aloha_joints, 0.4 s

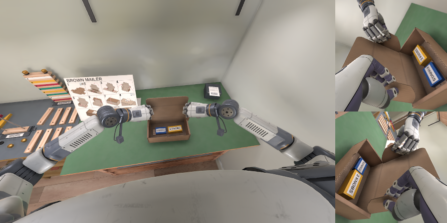R joints 7 57 -26 122 75 -41 -58, 455 -178 172, 47 14 -87, 12 97 22, 0, tips 16 35 123, 21 46 124, 5 49 125, -12 54 120, -27 60 108. L joints 34 45 -57 117 62 -41 -43, 472 46 171, 44 -21 -87, 3 97 -23, 0, tips 15 -37 122, 20 -48 124, 3 -50 124, -12 -53 120, -27 -65 108. Torso joints 773. Base. Head -9 54. Camera 121 -11 704, 58 -9 -81, -15 -99 0
[0.601, 0.786, -0.988, 2.041, 1.090, -0.712, -0.756, 0.00, 0.015, -0.037, 0.122, 0.020, -0.048, 0.124, 0.003, -0.050, 0.124, -0.012, -0.053, 0.120, -0.027, -0.065, 0.108, 0.126, 1.002, -0.462, 2.133, 1.304, -0.715, -1.004, 0.00, 0.016, 0.035, 0.123, 0.021, 0.046, 0.124, 0.005, 0.049, 0.125, -0.012, 0.054, 0.120, -0.027, 0.060, 0.108, 0.773, 0.000, 0.000, 0.000, -0.150, 0.950]

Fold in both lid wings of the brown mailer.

[0.396, 0.780, -0.944, 2.137, 0.686, -0.618, -0.580, 0.00, 0.017, -0.070, 0.105, 0.019, -0.025, 0.110, 0.005, -0.037, 0.115, -0.011, -0.050, 0.119, -0.027, -0.065, 0.108, -0.095, 0.983, -0.428, 2.219, 0.948, -0.510, -0.846, 0.00, 0.021, 0.072, 0.103, 0.017, 0.022, 0.109, 0.005, 0.036, 0.117, -0.012, 0.053, 0.120, -0.027, 0.060, 0.108, 0.773, 0.000, 0.000, 0.000, -0.149, 0.948]
